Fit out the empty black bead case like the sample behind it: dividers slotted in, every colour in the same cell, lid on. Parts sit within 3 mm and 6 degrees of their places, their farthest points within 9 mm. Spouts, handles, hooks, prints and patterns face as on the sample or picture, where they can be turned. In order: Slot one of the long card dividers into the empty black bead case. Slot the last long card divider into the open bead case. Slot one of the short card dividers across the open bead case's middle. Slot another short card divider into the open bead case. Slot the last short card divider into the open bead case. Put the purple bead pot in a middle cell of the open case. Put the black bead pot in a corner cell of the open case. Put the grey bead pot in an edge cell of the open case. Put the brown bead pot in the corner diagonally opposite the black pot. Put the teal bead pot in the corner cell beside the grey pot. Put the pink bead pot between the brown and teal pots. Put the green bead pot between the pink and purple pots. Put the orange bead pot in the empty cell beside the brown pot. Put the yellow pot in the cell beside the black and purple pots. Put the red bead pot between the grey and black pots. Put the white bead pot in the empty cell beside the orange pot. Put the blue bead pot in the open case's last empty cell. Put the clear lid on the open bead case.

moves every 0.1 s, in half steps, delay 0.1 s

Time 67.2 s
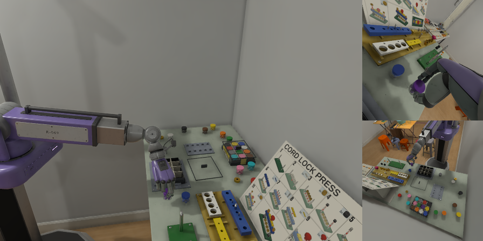C525 R489664440500600500546500411031t515521622i524567623m506567623r492531578l482532570e449613461

R496466580500478500500t502521494i499491497m499490496r500499496l502499496
R494484596500474500500t502521494i499489497m499488496r500499496l502500496
R495490610502470500500t501517496i499490498m500489497r500499496l502500496
R494496614502470500500t501519495m500489496r500499496l501499496
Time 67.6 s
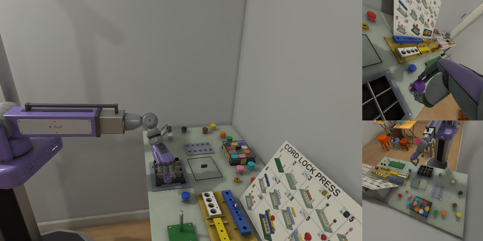C525 R489658458500600499560499420028t515523622i524567623m506566623r492530574l483531565e444606473

R494502614502470500500t501521494i498490498m500489496r500499496l501499496
R493506610502470500500r500499496l500499496
R494508602502472500500r500499496
R496506580502476500500r500499496l500500498
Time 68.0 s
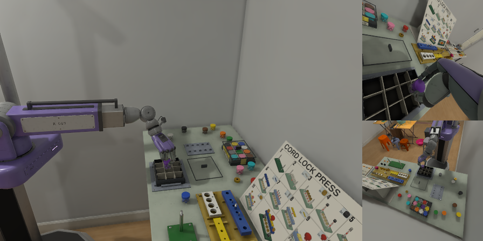C525 R487658482500600499576500435028t515523622i523566623m506566623r492529569l484530560e440606488

R496504556502484500500r500499496l500501498
R497502526502492500500
Rt501515496i499493498m500492497r500500497l500501499
hold
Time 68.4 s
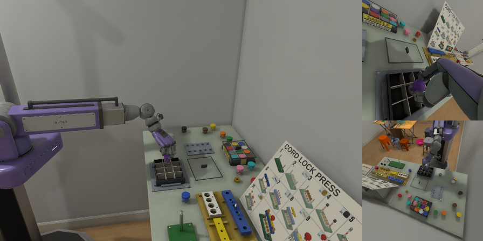C525 R487659492499600500582500443028t515523622i523566623m506566623r492528566l483531557e439607496

R498498498r500501498
R498500498r500501498
R500508498496500500500
R502516496494500499500
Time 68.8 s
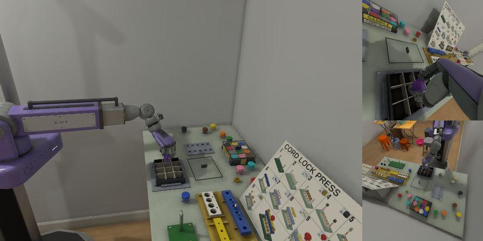C525 R487660492499600500582500443029t515523622i523567622m506566623r492529564l483531557e439607496

R500526498494500499500
R500534498
R498536498
R498530498
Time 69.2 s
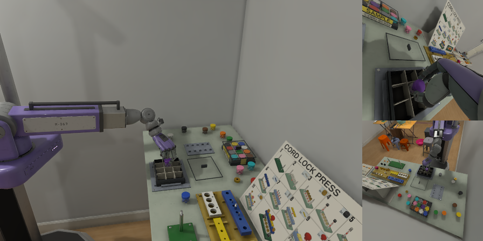C525 R487666492500600496582498443029t515523622i523567622m506566623r492529564l483531557e439612498

R498518498
hold
Rt501516496m499491497
Rt501518495i499492498m499490496
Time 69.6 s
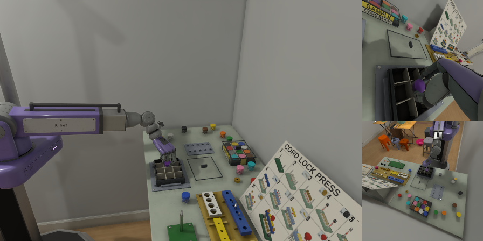C525 R487669492500600496582498443029t515523622i523567623m507566623r492529564l483531557e439616497

Rt501515497i499493499m500492497
Rt500505499i500498500m500497499
R498502498t500499500i500501500m501500500r500499500
Rm500501500r500500499
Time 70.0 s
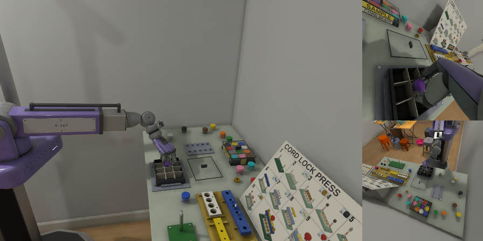C525 R487669492500600497582498443029t515523622i523567623m506566623r492529564l483531557e439616497

Rt500499500i500501500r500500499
Rt500498500m500501500r500501500
Rt500496501i500502500m500502500
Rt500491501i500507500m500509500r500500503l500499504
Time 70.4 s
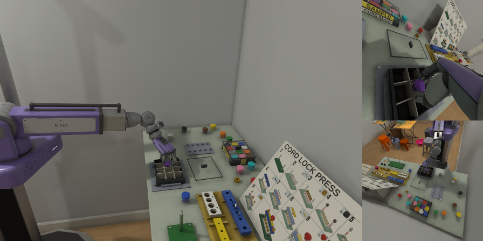C525 R487669492500600497582498443032t515522621i524569623m506569623r493529565l483531557e439616497

R500496500t500487500i500512500m500514499r499499506l499500505
R500482504498498500500t499485500m500511499r499501509l499501507
R501468510498496500500i500506500r499502507l500500504
R503468526500488500500t499500500m500501500r499503507l500501508
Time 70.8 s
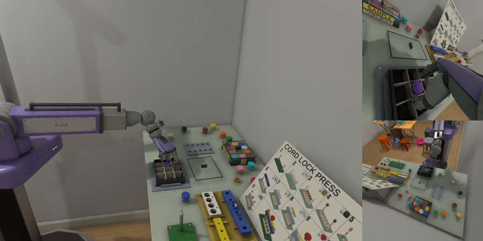C525 R488668492500600496582498443054t515511622i524580623m506581623r492528570l482531561e439615498

R509478549502482498500t500505500l500501507
R514488576502472498500r500501503
R519494594502464500500
R519494605502460500500
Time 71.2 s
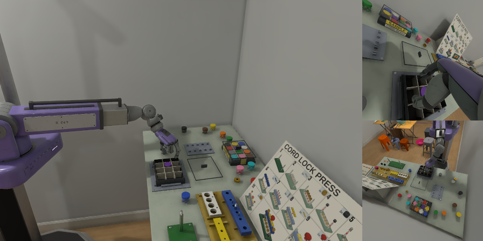C525 R490663502500600496589498454054t515512622i524581623m506582623r491531578l482532569e440611504

R521496609502460500500l500500501
R521496609502460500500
R521496609502458500500
R521496609504458500500
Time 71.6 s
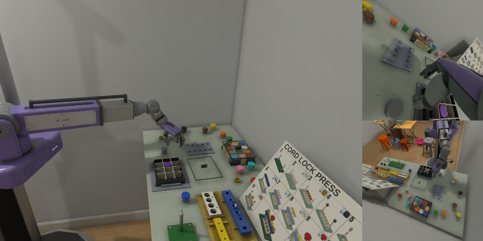C525 R494663525501600497598499481053t515513622i524581623m506582623r491531578l482532570e443611516

R521496609504460500500
R523496611504460500500
R523498609502458500500
R521502609502458500500
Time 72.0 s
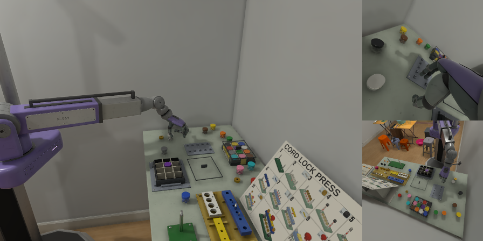C525 R499663551501600498599500514053t515513622i524581623m506582623r491531578l482532570e450610529

R521504611504458500500
R521506609504460500500
R523506609502460500500
R521508605502460500500
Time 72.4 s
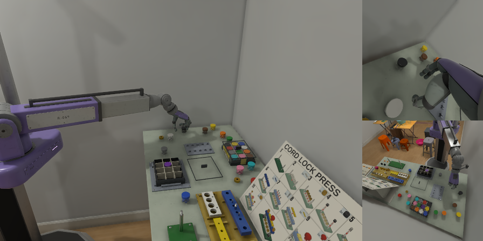C525 R504664574501600499591500542053t515513622i524581623m506582623r491531578l482532570e458612543

R520510597502462500500
R514510576502472500500
R511510553502480500500
R506506525504490500500
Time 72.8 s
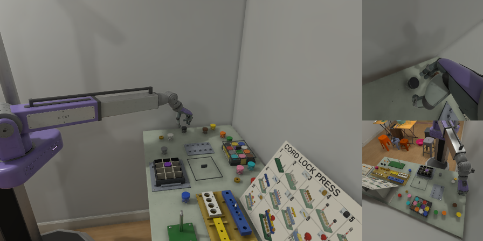C525 R508667592500600499578501562053t515513622i524581623m506582623r491531578l482532570e467614557

R501502506502496500500
R498498498
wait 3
R498496498
hold
hold
R500496498
